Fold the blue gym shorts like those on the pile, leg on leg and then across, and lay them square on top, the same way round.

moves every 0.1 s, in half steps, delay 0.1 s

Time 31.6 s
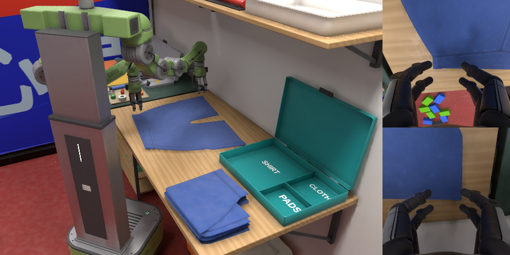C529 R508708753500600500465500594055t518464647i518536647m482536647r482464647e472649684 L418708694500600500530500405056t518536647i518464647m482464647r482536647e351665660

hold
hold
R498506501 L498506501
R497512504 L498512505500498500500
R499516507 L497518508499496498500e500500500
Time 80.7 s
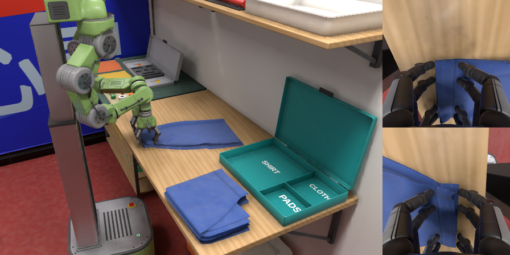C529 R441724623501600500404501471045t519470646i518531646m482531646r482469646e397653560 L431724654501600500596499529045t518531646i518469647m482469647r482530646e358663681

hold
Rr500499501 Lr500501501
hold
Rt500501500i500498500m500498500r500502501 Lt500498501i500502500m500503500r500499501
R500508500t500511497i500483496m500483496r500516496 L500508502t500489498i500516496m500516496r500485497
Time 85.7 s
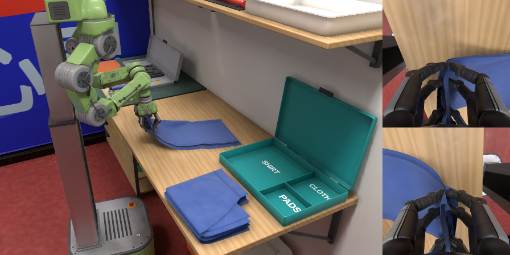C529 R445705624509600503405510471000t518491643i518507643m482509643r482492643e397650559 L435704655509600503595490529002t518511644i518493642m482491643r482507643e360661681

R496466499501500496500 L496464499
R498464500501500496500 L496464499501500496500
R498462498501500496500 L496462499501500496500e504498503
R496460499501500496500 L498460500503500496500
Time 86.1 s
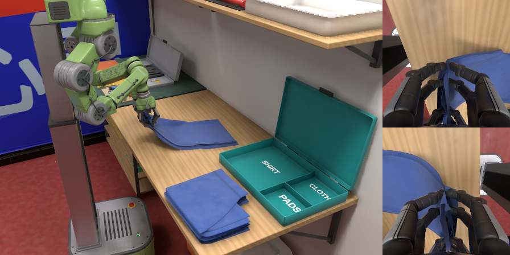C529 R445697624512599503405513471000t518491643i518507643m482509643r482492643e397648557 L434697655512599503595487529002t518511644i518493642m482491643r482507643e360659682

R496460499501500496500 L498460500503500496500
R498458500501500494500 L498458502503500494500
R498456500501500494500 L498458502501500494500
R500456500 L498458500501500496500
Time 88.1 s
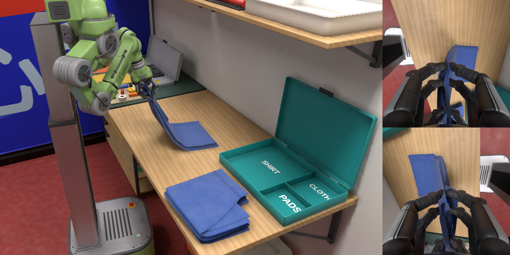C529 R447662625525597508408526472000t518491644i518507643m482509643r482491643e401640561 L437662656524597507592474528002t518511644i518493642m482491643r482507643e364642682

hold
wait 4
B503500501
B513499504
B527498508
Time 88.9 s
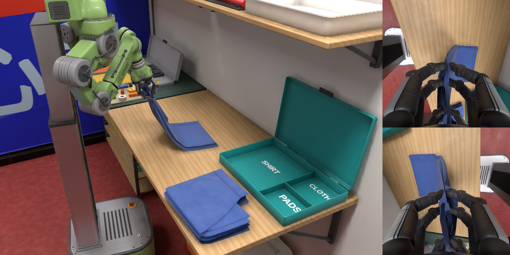C529 R447662625525596508408526471000t518491644i518507643m482509643r482491643e401640561 L437662656525597507592474528002t518511644i518493642m482491643r482507643e364642682

L508502502 B539497511
B542496512
B537497510
B523498506
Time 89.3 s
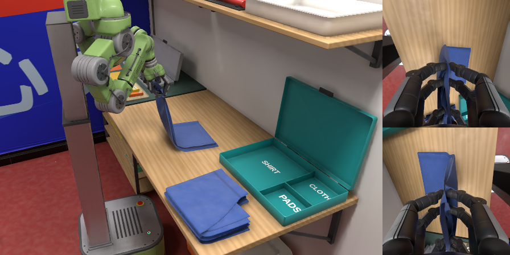C529 R466662631524597508409526468000t518491644i518507643m482509643r482491643e421640566 L454662662524597508592475532002t518511644i518493642m482491643r482507643e379642685

hold
hold
hold
hold
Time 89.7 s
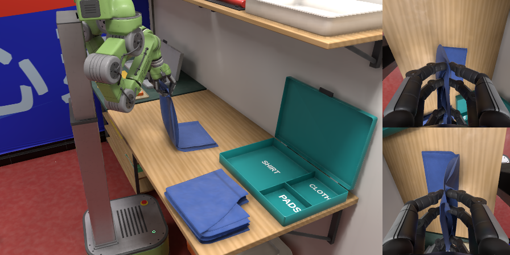C529 R465662631525596509409527468000t518491644i518507643m482509643r482491643e423640565 L453661662525597508591474532002t518511644i518493642m482491643r482507643e380642686

hold
hold
hold
hold
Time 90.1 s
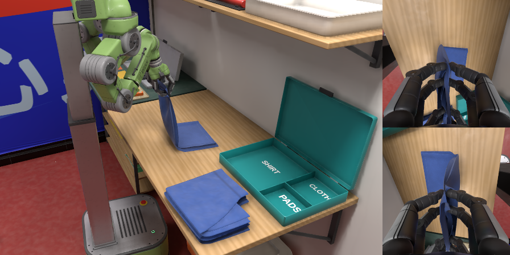C529 R467662632525597508409526468000t518491644i518507643m482509643r482491643e423640566 L455662663524597508591475532002t518511644i518493642m482491643r482507643e380642686

hold
hold
hold
R505504503500500502500 L505504503500500502500
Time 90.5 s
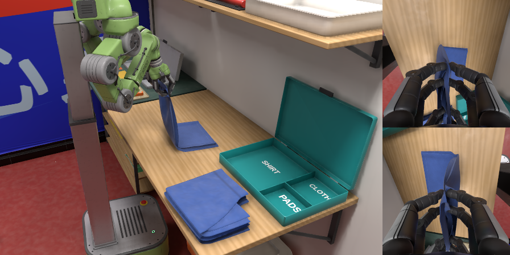C529 R466662632525596509409526468000t518491644i518507643m482509643r482491643e423640566 L454662662524597508591474532002t518511644i518493642m482491643r482507643e381642686

R515510506499500506500 L515510506499500504500
R519514507499498506500 L520514509499498506500
R519514507499498506500 L519514508499498506500
R519516507499498506500 L519516508499498506500
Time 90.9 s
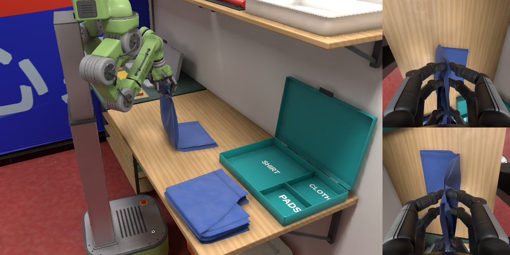C529 R469664633521597508408523467000t519491644i518507643m482509643r482491643e423641569 L457664664521598507592478533002t518511644i518493642m482491643r482507643e382642684

R520518509496500507500 L518518510498498508500
R522520509496500507500 L522518511496498507500
R524520510498498510500 L524520512496498507500
R527522508498498510500 L526522510498500508500
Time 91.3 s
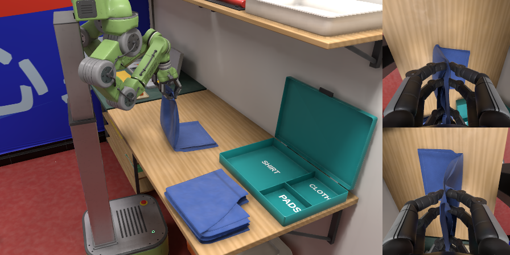C529 R473668635516599505407517466000t519491644i518507643m482509643r482491643e425641574 L461668666515599505593484534002t518511644i518493642m482491643r482507643e386643681

R527524508498498510500m500462473 L526524510498500510500
R527526508496500509500 L528526513496500509500
R526528510496500509500 L528528513496500509500e529500490
R528528511498500510500 L528530511498500510500e532498493
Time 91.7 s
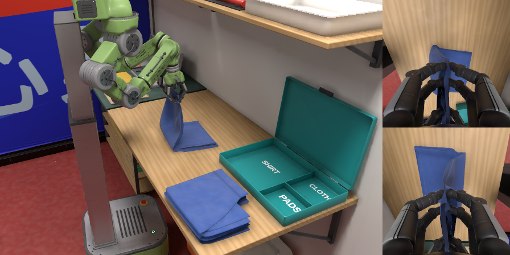C529 R479675637507600502407507465000t519491644i518507643m482509643r482491643e429642582 L468674668507600502594493535002t518511644i518493642m482491643r482507643e394643678

R531530509497500512500 L530530511497500512500
R531532509495500511500 L530532511495500511500
R532534512495500511500 L532534514495500511500
R532534512495500511500 L532534512495500511500
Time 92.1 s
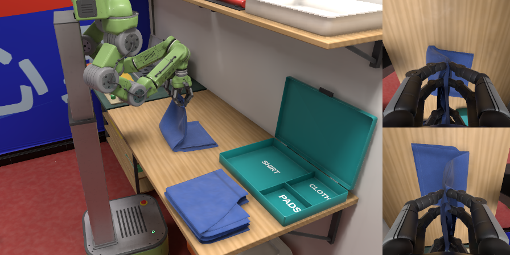C529 R485681639499600499406499465000t519491644i518507643m482509643r482491643e434642586 L473680670499600500594501535002t518511644i518493642m482491643r482507643e400643677

R533534510497500512500i500463473e534496529 L532534512497500512500
R533534510497500514500 L532534512497500512500
R533534510495500511500 L532536512495500511500
R532534512496500509500 L532536514495500511500i500536474
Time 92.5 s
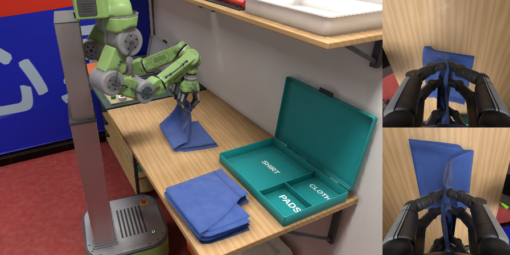C529 R492688642489599496407489465000t518491643i518507643m482509643r482492643e441642593 L480688673490599497593511534002t518511644i518493642m482491643r482507643e410644676

R532534512498500510500 L532534512496500509500
R532534512498500510500 L532534512498500510500
R531534509498500510500 L532534512498500510500
R531534509496500507500e539494526 L530534511498500508500
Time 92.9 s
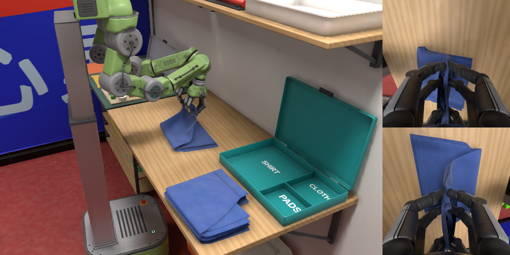C529 R500696645481598493408479466000t518492643i518507643m482509643r482492643e452643601 L488696676481598493592521534002t518511644i518493642m482491643r482507643e424645678

R531532509496500507500 L530532511496498507500t500472483
R530532511498500508500 L530532513496498507500
R530530511498500508500 L530532511498500508500
R528530511498500508500 L528530511498500508500m500538473
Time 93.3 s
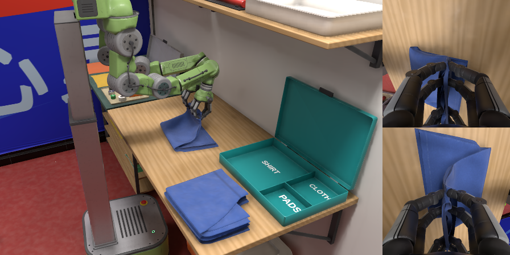C529 R505703647475596491410473466000t518492643i518508643m482509643r482492643e459642605 L494703678475596490590526534002t518510644i518493643m482491643r482507643e431646679

R527528508496500507500 L526528510498500508500
R527528508496500507500m500461472 L526528510498500508500i500537473
R525526508499500506500 L524526510497500505500
R523524507499500506500 L524524510497500505500
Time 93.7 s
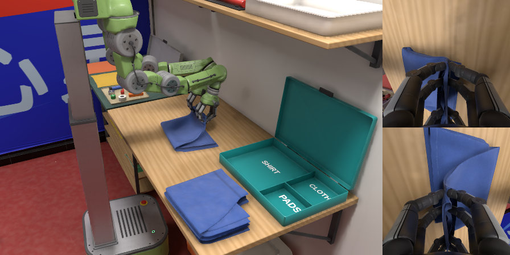C529 R512710649469594488412466467000t518492643i518508643m482509643r482492643e469641611 L500710680468594488588534533002t518510644i518493643m482491643r482507643e443646681

R523522507499500506500 L522522509499500506500
R523520507499500506500 L520520509499500506500
R521520507499500506500 L519520507499500506500
R519518507497500503500 L519518507499500504500
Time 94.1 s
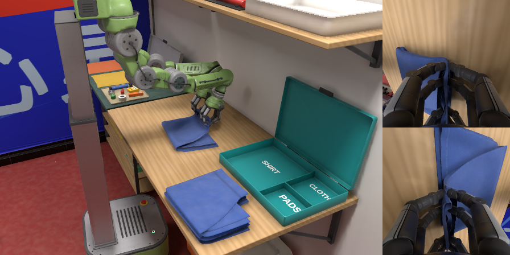C529 R516714651464592487414462467000t518492643i518508643m482509643r482492643e476639615 L504714682464592486587538532002t518510644i518492643m482491643r482507643e450644682

R518516504497500503500e535492518 L517516506499500504500e543466508
R514514503499500504500e533486518 L515514508499500504500
R512510503499500504500 L511510505500500502500
R506504501 L505506503
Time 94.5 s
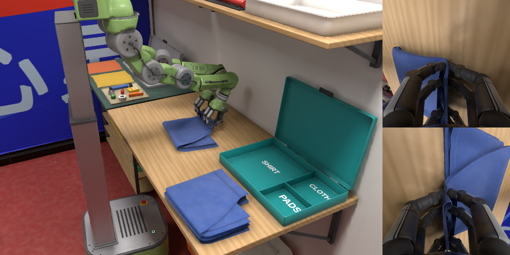C529 R520718652460591485415458468000t518492643i518508643m482509644r482492643e484635620 L509718683461591485585542532002t518510644i518492643m482491643r482507643e459639684

hold
hold
hold
L498498500
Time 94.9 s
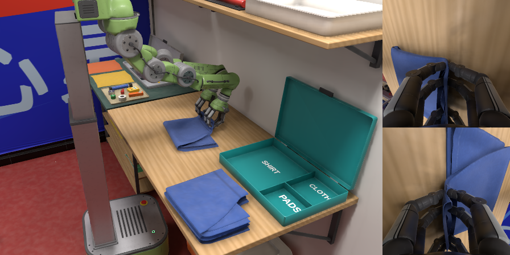C529 R521718653460591485415458468000t518492643i518508643m482509644r482492643e485635621 L509718684461591485585542532002t518510644i518492643m482491643r482507643e459639684

R499500498
R502504500 L502502500
R504506501 L503506503
R504506501 L503508503
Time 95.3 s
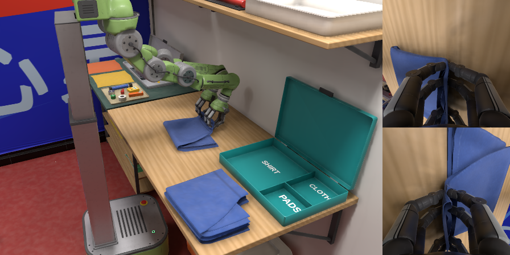C529 R521719653460591485415458468000t518492643i518508643m482509644r482492643e486634621 L510719684461591485585542532002t518510644i518492643m482491643r482507643e461638684

R502506500 L504506501
R502504499 L502504500
R502500499 L501502502
R500498500501500496500 L500500502500500498500
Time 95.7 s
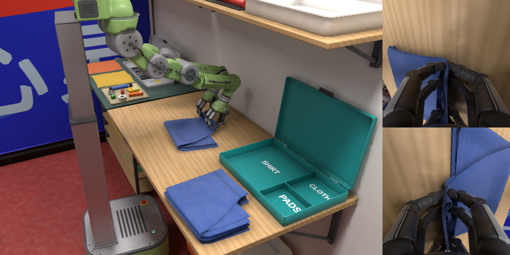C529 R523720653460591485415458468000t518492643i518508643m482509644r482492643e488632623 L511720684461591485585542532002t518510644i518492643m482491643r482507643e463638685

R500498500503500495500t500524486i500466477m500464476r500535477 L500498502501500494500t500474485i500535476m500536476r500466477
R499498498503500495500t500520489i500470481m500469481r500531481 L498496500502500492500t500476487i500532479m500533479r500469480
R499496498501500494500t500519490i500472483m500471483r500528483 L498496500503500495500t500478488i500531481m500531481r500470482
R499496498502500492500t500512495i500482491m500480491r500519491 L500498500503500495500t500485493i500521490m500521490r500480490
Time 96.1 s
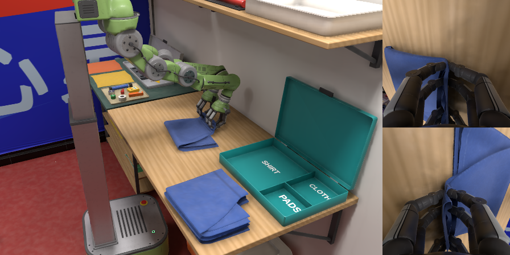C529 R523720654464592486414461468000t519491644i518508643m482509644r482491644e486636621 L511720685464592487586538533002t518510644i518492643m482491643r482507643e460640684

Rt500498501i500499500m500499500r500501500 L500498500501500494500t500500499i500501500m500502500r500499500
R499498498503500495500t500490503i500510503m500509503r500491503 L498500500501502494500t500508502i500490503m500491503r500511503
R500496500504500493500i500511503m500510502r500490502 L500498502503502495500t500508502i500488503m500490503r500512503
R499498498501500494500t500488502i500516503m500514502r500487502 L498498500503500495500t500511502i500484503m500486503r500515503
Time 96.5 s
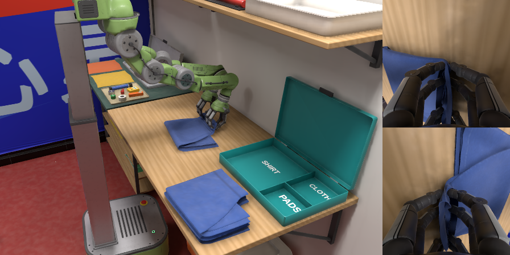C529 R524720654468594488412466467011t519485646i518512645m482513646r482487646e483638619 L512720685468594488588535532011t518515646i518488645m482488645r482512645e458641684

R498498500501500494500t500496500i500510502m500506501r500494501 L500496500502500492500t500504500i500492501m500493501r500506501
R498498500501500494500t500495500i500512501m500506500r500494500 L498498500501500494500t500505500i500494500m500494500r500506500
R498496500501500494500t500498500i500508500m500502500r500498500 L498498500501500494500t500502500i500498500r500502500
R499496498503500495500t500495500i500510500m500505500r500495500 L498496500501500494500t500505500i500496500m500495500r500505500
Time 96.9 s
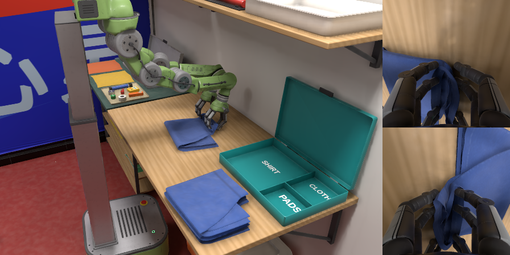C529 R524720654472595489410470467035t519477647i518527647m482523647r482477647e480641617 L512720685472596490590530533031t518523647i518476647m482477647r482523647e454644683

R499498498503500495500t500497500i500502499m500503500r500497500 L498496500501500494500t500503500r500503500
R497498497501500494500t500495500i500501500m500506500r500494500 L498496500503500495500t500505500i500495500m500494500r500506500
R498496500501500494500i500498500m500504500r500497500 L499496498503500495500t500503500i500497500m500496500r500503500
R498496500501500494500t500495500i500502500m500506500r500494500 L499496498501500494500t500505500i500494500m500494500r500506500
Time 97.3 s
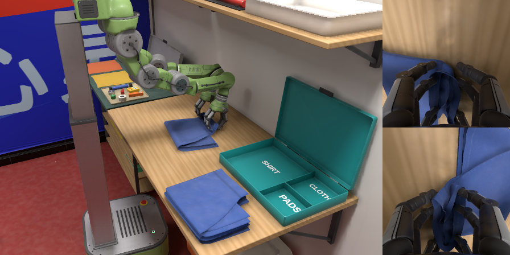C529 R524720654476597491409474466043t519472647i518530647m482528647r482472647e477643616 L513719685476597491591525534041t518528647i518472647m482472647r482528647e452645682

R498496500503500495500t500497500i500501500m500503500r500497500 L498496500501500494500t500503500i500497500m500497500r500503500
R498496500504500493500t500495500i500505500m500506500r500494500 L498496500502500492500t500506500i500494500m500494500r500506500
R497498497501500494500 L496498499
hold
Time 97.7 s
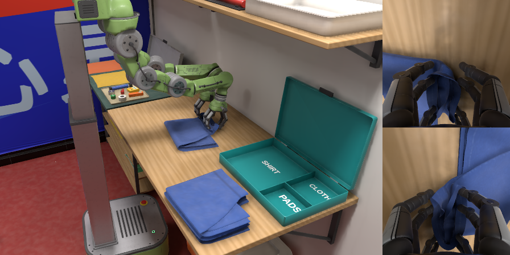C529 R524719654480598493408479466051t519466647i518533647m482533647r482466647e474645614 L513719685480598492592521534052t518534647i518467647m482467647r482534647e448647682

R498498500
hold
hold
L498498500
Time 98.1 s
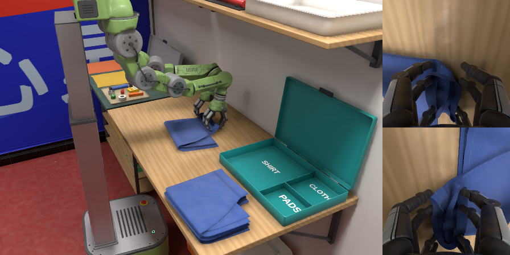C529 R524719654480598493408479466053t519466647i518535647m482534647r482465647e474645614 L513719685480598492592521534054t518535647i518465647m482466647r482535647e449647682

hold
hold
L498496500
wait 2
L498500500
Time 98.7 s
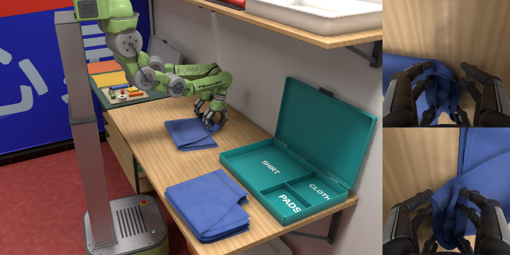C529 R524719654480598493408479466053t519466647i518535647m482534647r482465647e474645614 L513719685480598492592521534054t518535647i518465647m482466647r482535647e449647682

L498500500500500498500t500501500i500499500m500498500r500501500
R498496500501500496500t500497500i500503500m500503500r500497500 L498498500503500497500t500502500i500497500m500497500r500503500
R496496499503500495500t500499500i500501500m500501500r500500499 L496494499503500495500t500501500i500499500m500499500r500501500
R497496497504500493500t500495500i500505500m500505500r500495500 L496494499502500492500t500504500i500496500m500496500r500504500
R497496497502500492500t500499500i500501500m500501500r500499500 L496496499502500492500t500501500i500499500m500499500r500501500
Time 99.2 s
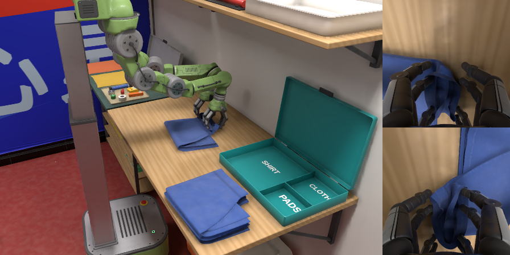C529 R524719654483598494408482466056t519464647i518536647m482536647r482464647e472647613 L513718685483598494592518534057t518537647i518464647m482464647r482536647e446649681

R496496499501500494500t500494500i500506500m500506500r500494500 L498496500504500493500t500505500i500494500m500494500r500506500
R498496500503500495500t500499500i500501500m500501500r500499500 L498496500503500495500t500501500i500499500m500498500r500501500
R498498500504500493500t500494500i500506500m500506500r500494500 L498498500501500494500t500506500i500494500m500493500r500506500
R498498500502500492500t500499500i500501500m500502500r500499500 L497498497502500492500t500501500i500499500m500498500r500501500
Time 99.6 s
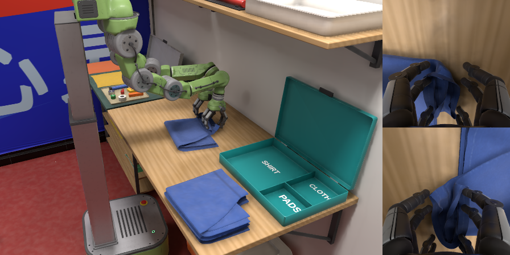C529 R524718654488599496407487466064t519460647i518540647m482539647r482460647e469649611 L513718685488599496593513535064t518540647i518460647m482460647r482540647e443650681

R496498499502500492500t500494500i500507500m500507500r500494500 L497498497502500492500t500506500i500494500m500493500r500506500
R496496499502500492500t500499500i500502500m500502500r500499500 L498496500504500493500t500501500i500499500m500499500r500501500
R497498497504500493500t500494500i500507500m500507500r500493500 L498498500504500493500t500506500i500493500m500494500r500507500
R499500498504500493500t500499500i500502500m500502500r500498500 L496500499502500492500t500501500i500498500m500499500r500502500
